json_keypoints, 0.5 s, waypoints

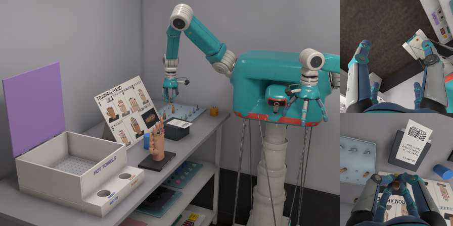R 48 -548 180, 1 -1 -100, 78 -63 2, 10, tips 0 -12 122, 11 0 123, 0 12 122, -12 0 123. L 488 147 349, 0 0 -100, 0 -100 0, 126, tips 0 73 123, 73 0 123, 0 -73 123, -73 0 123. Base. Camera 2021 205 921, -87 -33 -36, -36 93 0
{"right": {"points": [46.5, -546.6, 299.8, 35.9, -538.9, 179.5, 59.5, -557.9, 180.1], "thumb": [0.0, -12.0, 122.1], "index": [11.4, 0.0, 122.6], "middle": [0.0, 11.7, 122.4], "ring": [-12.2, 0.0, 122.6]}, "left": {"points": [488.3, 146.8, 469.5, 488.2, 73.9, 349.4, 488.2, 220.0, 349.5], "thumb": [0.0, 72.7, 123.1], "index": [72.8, 0.0, 123.1], "middle": [0.0, -72.8, 123.1], "ring": [-72.8, 0.0, 123.1]}, "base": [0.0, 0.0, 0.000]}

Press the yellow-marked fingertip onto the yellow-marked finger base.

{"right": {"points": [234.3, -512.3, 346.4, 227.3, -506.5, 226.3, 242.9, -519.0, 226.5], "thumb": [0.0, 2.7, 113.3], "index": [-11.6, 0.0, 107.6], "middle": [0.0, -11.1, 107.5], "ring": [10.6, 0.0, 107.6]}, "left": {"points": [488.6, 147.1, 469.3, 488.5, 74.1, 349.3, 488.5, 220.2, 349.3]}, "base": [0.1, 0.0, 0.000]}
